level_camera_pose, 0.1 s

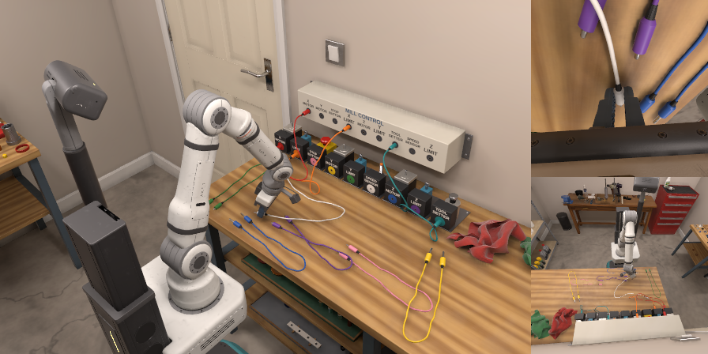R -112 1087 1294, -33 93 17, -45 0 -89, 11. Base. Camera 1110, -5 59 81, 100 9 0
R472772574467593517455500411011 B500500500

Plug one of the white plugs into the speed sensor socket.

R475764570468593519448500415000
